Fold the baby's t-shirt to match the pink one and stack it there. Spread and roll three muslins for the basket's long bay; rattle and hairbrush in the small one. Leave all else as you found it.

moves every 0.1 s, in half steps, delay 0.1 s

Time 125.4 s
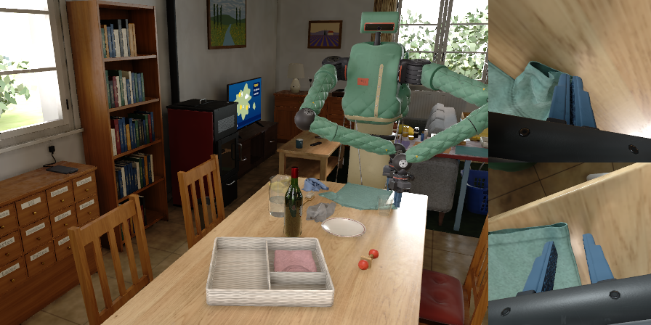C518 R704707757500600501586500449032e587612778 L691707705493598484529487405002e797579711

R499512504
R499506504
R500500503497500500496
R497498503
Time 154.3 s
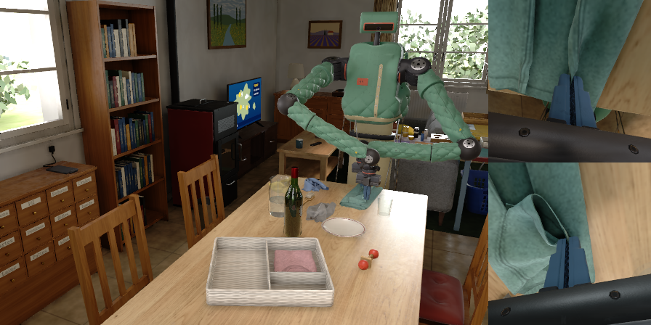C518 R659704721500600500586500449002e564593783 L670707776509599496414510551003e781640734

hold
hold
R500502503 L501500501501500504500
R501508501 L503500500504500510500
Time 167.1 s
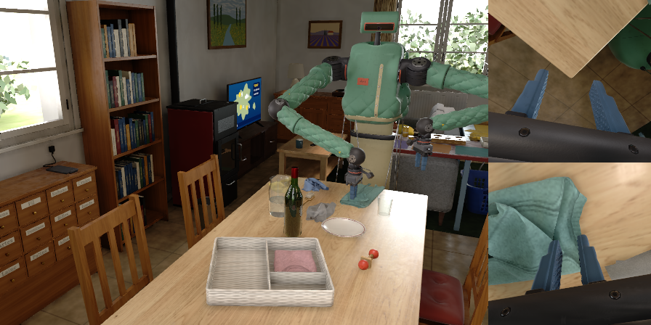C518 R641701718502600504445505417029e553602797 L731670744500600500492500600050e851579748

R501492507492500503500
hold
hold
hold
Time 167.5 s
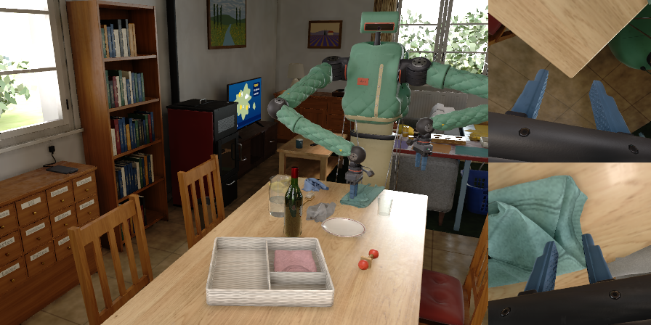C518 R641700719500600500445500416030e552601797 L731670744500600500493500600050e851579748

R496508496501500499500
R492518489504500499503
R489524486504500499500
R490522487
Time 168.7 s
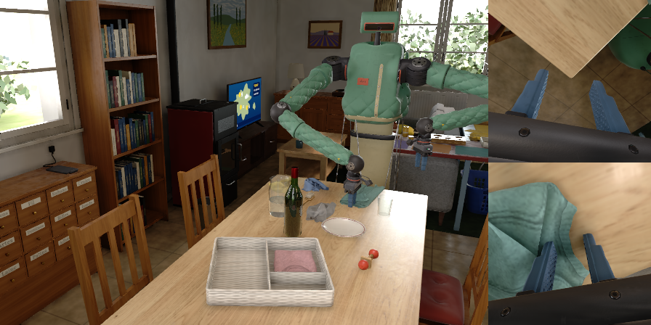C518 R639710716502600503445504417033e555607797 L731670744500600500493500600050e851579748

R500498503
R501498504500500500491
R501498507
R501498507499500501496e508498492
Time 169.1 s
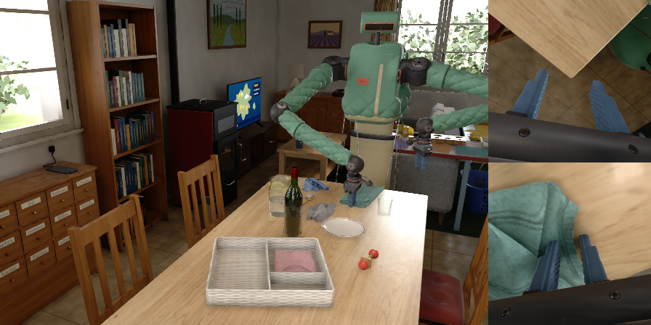C518 R640710716502600504445504417024e556607797 L731670744500600500493500600050e851579748

R501498507
R501498504500500500496
R501498507
R501498507500500500496
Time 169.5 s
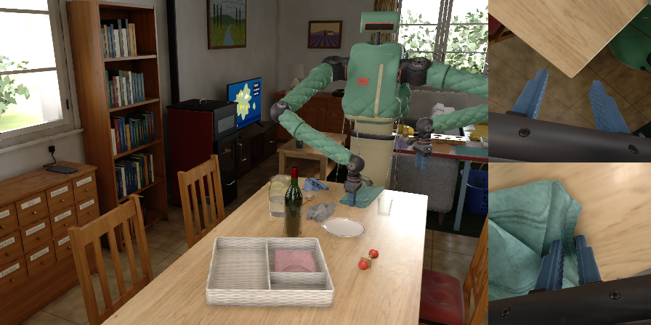C518 R640710717501600503445503417016e555606796 L731670744500600500493500600050e851579748

R501498507
R503498506500500500497
R503498506
R503498506499500499497
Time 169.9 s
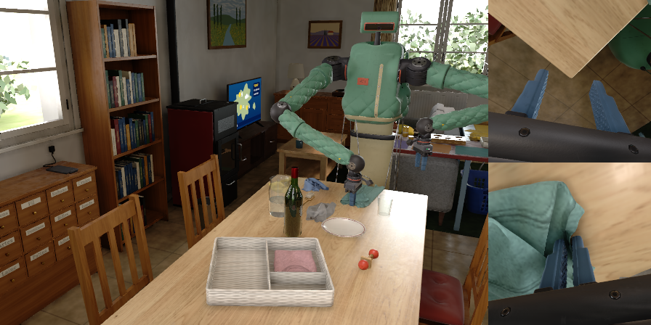C518 R641710718501600504445504417008e555606797 L731670744500600500493500600050e851579748

R501498507
R500498506500500500500
R500498506
R501498504
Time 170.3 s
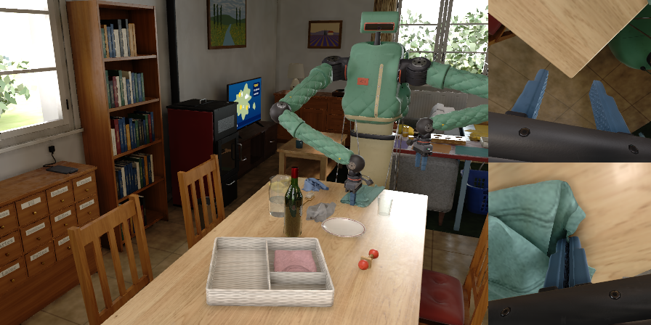C518 R641710718502600503445504417002e555606797 L731670744500600500492500600050e851579748

R501498504
hold
hold
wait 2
R499480504497500500500
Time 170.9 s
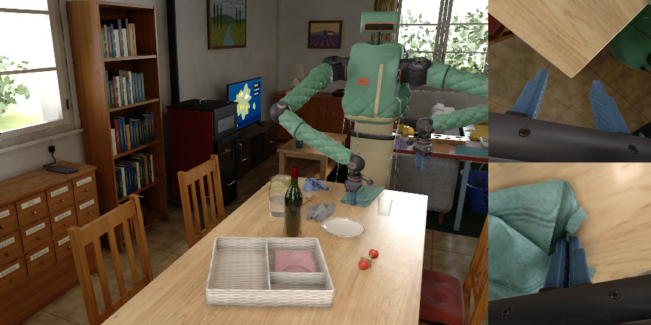C518 R641710719502600503445504417002e555606797 L731670744500600500493500600050e851579748

R501462507494500503500
R503452508494500503500
R507454513494500503500
R508454517494500503500e494478494
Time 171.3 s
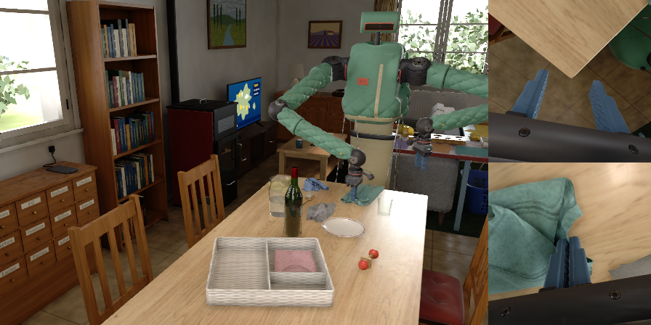C518 R642703720500600500445500416002e553603798 L731670744500600500493500600050e851579748

R513454521494500503500
R516458527494500503500
R518462530494500503500
R520462531494500503500
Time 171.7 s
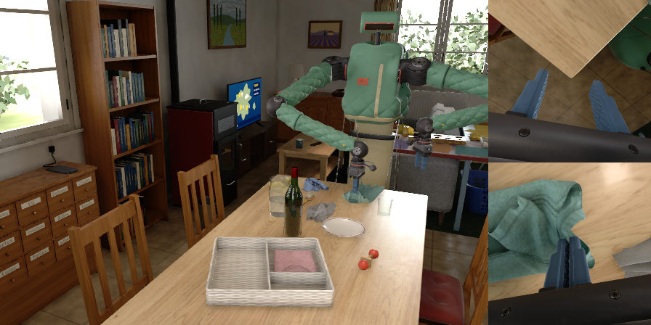C518 R645694724498600495445495417002e550599798 L731670744500600500493500600050e851579748

R521464535494500503500
R523468540496500501500
R525470542496500501500e500490494
R527474544494500503500
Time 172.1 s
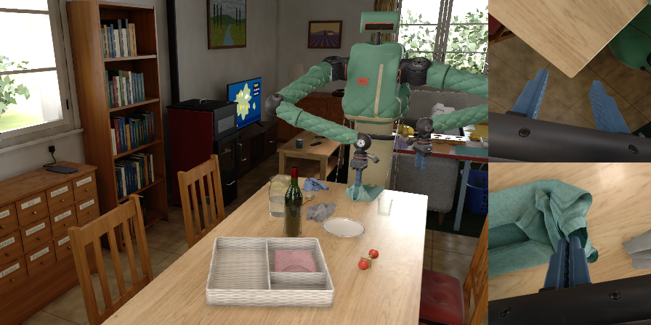C518 R650687731496600492445491417002e548596799 L731670744500600500493500600050e851579748

R530476547494500503500
R531478548494500503500
R531482551494500503500
R531486551494500503500
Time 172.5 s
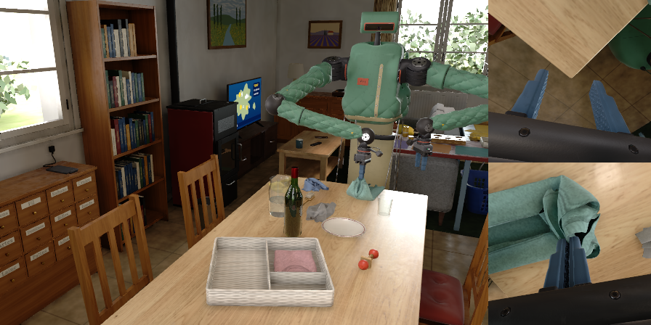C518 R656683741494599487445486417002e548595798 L731670744500600500493500600050e851579748

R531490551494500503500
R533494552494500503500e513510490
R530498552496500501500
R533500552496500501500
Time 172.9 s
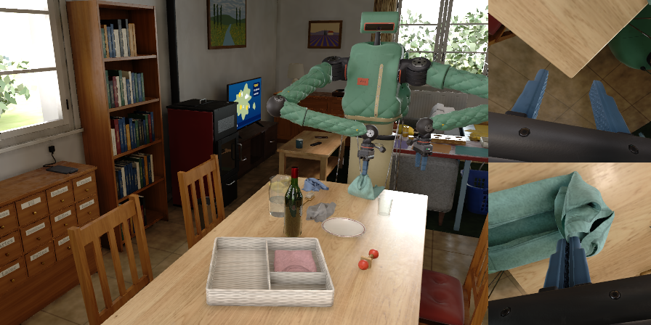C518 R663682752492598483446481418002e550598797 L731670744500600500493500600050e851579748

R533504550494500503500
R531508548494500503500
R528510548494500503500
R525514545494500503500e524522490
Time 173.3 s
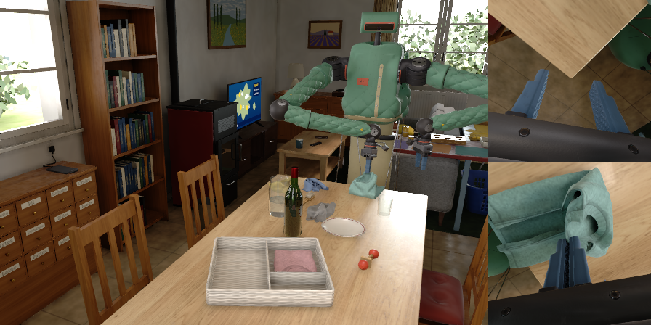C518 R669683761491597479446478419002e554603796 L731670744500600500493500600050e851579748

R525516542494500503500e525522489
R524520541494500503500e525526492
R523522537494500503500
R521526535494500503500
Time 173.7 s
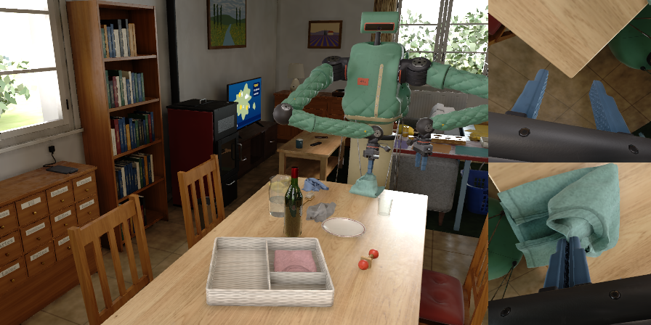C518 R676687770488596475446473420002e559608794 L731670744500600500493500600050e851579748

R518528533494500503500
R517530528494500503500
R514530523494500503500
R510532518494500503500
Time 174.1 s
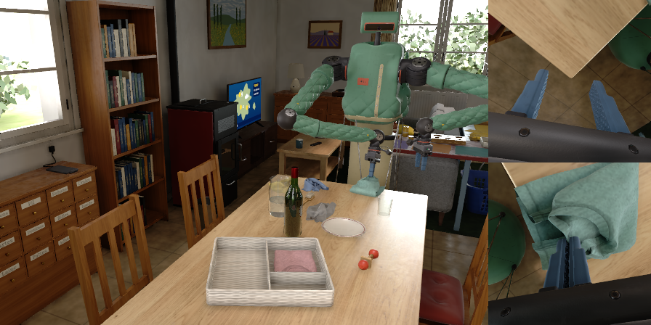C518 R680694776486595471447468422002e564615794 L731670744500600500493500600050e851579748

R506532514494500503500
R504534510494500503500e514518500
R503532508496500501500e513514499
R501520504496498501500
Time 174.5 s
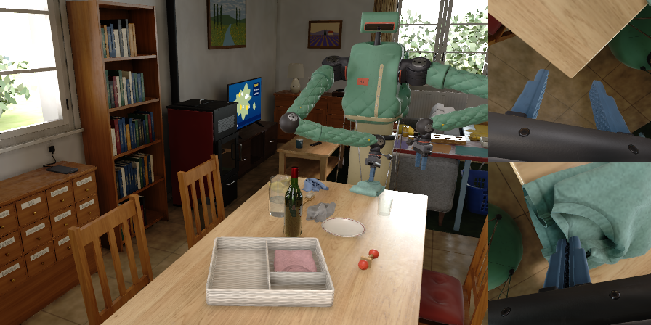C518 R681701778484593468448464423002e568620795 L731670744500600500493500600050e851579748

hold
hold
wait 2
R500504506
R501510507500500500505
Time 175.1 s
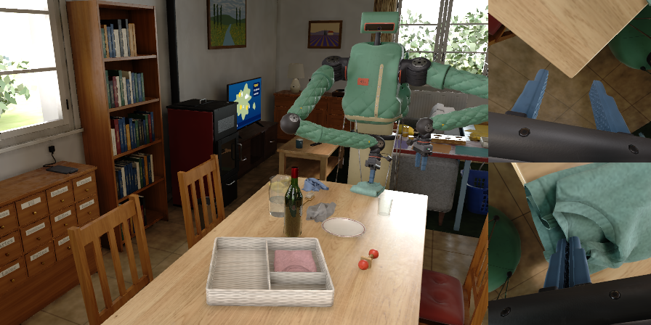C518 R681704779484593466448463423002e569621794 L731670744500600500493500600050e851580748

R501508507
R500500506500500500508
R500498506
R501498504500502500506
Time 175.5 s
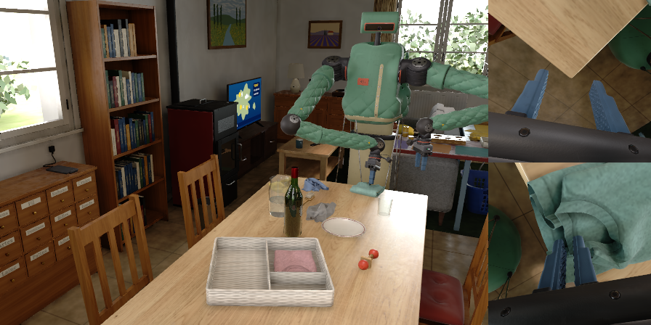C518 R682705779484593466449463423010e569623795 L731670744500600500493500600050e851580748

hold
hold
R499498504
R499496504
R503482508
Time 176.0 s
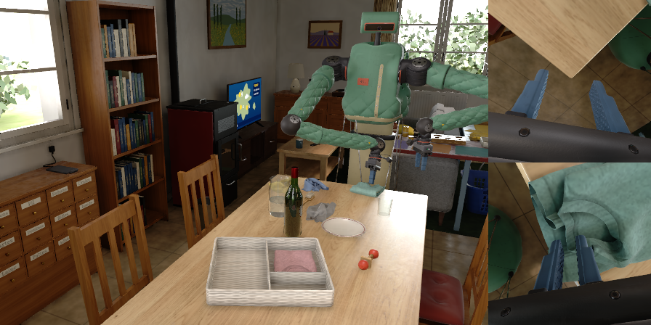C518 R682705780483593466448463423016e570623795 L731670744500600500493500600050e851580748

R506468511
R506462514
R506462514e500484489
R506460514
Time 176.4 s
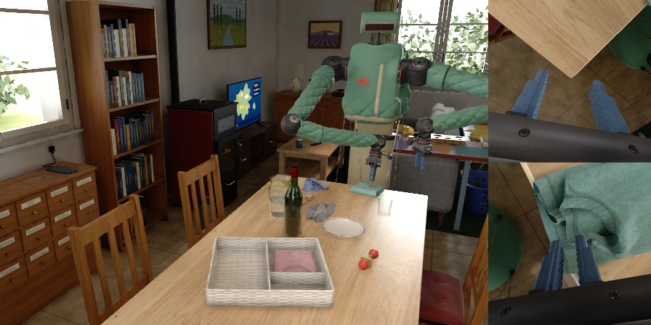C518 R683700782484593466448463423016e570622794 L731670744500600500493500600050e851580748

R504464513501498499508
R493476507513500493500
R479486499524500487516
R470492496531500486500
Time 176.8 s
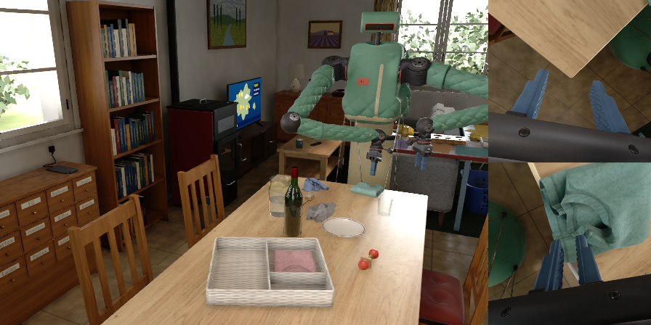C518 R683693783485594470447467422019e568619794 L731670744500600500493500600050e851579748

R469492494531500486508
R472492494530500484500e455472523
R475490494528500486500
R484492499518500490500
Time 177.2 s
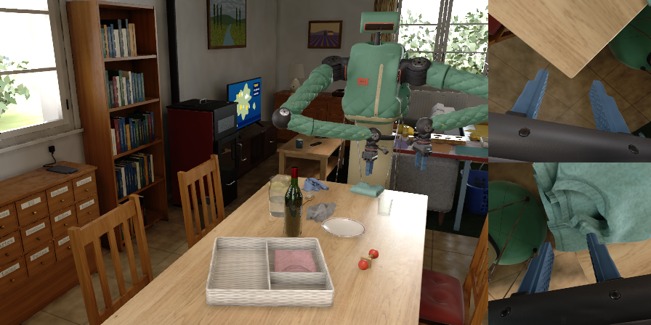C518 R677692782496600492445491417040e557614800 L730670744500600500493500600050e851579748

hold
hold
hold
hold
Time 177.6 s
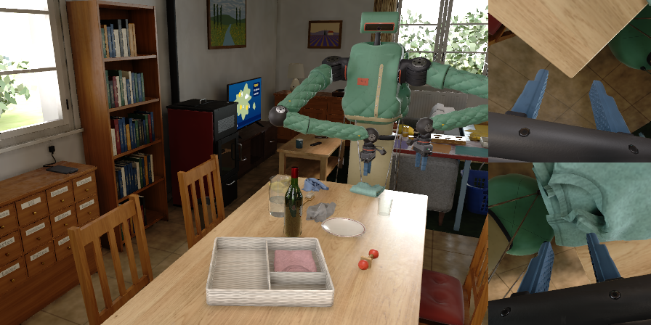C518 R675691781500600500445500416040e553612802 L731670744500600500493500600050e851579748

R497502500500488500497
R497506497500474500496
R499508496500468500500
R499508496500468500500
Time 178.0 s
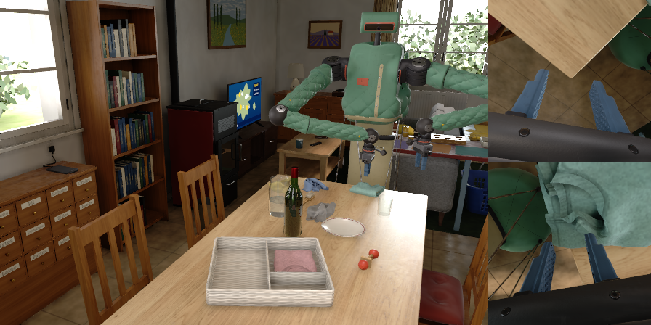C518 R675692781500600500453500412036e554611801 L731670744500600500493500600050e851579748

R497508494500468500500
R497508497500468500496
R496506496499468501500
R497506494499470501500e508478480
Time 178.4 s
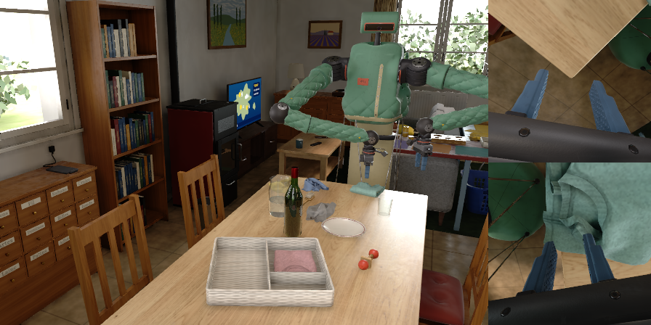C518 R675695780500600501475501403032e555607798 L731670744500600500493500600050e851579748

R499508496500470500500
R499508496500468500496
R497508497499468499500
R497508497500468500500
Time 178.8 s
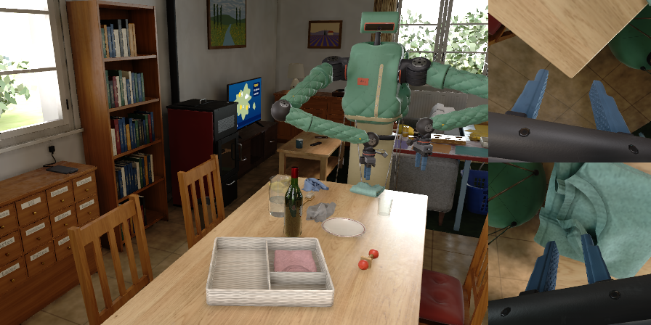C518 R674697778500600500498500400028e556603794 L731670744500600500493500600050e851579748

R499508496500468500500
R499508496500472500500e510480482
R499510499500482500500
R499514501500494500497
